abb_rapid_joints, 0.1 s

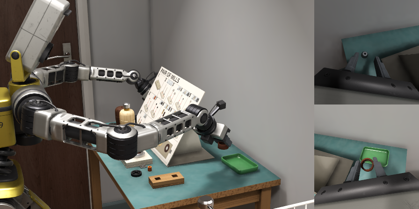R joints 80 49 -78 74 -92 45 -7, 664 -259 110, 65 36 -67, 48 -88 0, 37. L joints 82 48 -92 58 -66 36 -33, 680 328 53, 65 -36 -67, -48 -88 0, 46. Torso joints 317. Base. Camera -79 -1690 773, 32 90 -31, 94 -34 -2
T_ROB_R: MoveAbsJ [80.2,48.9,-77.8,73.9,-92.3,44.9,-6.7], vmax, fine, tool0;
T_ROB_R: g_MoveTo 36.8;
T_ROB_L: MoveAbsJ [82.3,48.2,-92.3,57.7,-65.8,36.5,-32.8], vmax, fine, tool0;
T_ROB_L: g_MoveTo 45.8;
Set_torso [316.9];
Set_base [0.0,0.0,0.0];

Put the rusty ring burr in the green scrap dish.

T_ROB_R: MoveAbsJ [80.0,38.9,-79.6,62.1,-98.2,41.6,-0.6], vmax, fine, tool0;
T_ROB_R: g_MoveTo 26.7;
T_ROB_L: MoveAbsJ [82.2,48.2,-92.3,57.7,-65.7,36.5,-32.9], vmax, fine, tool0;
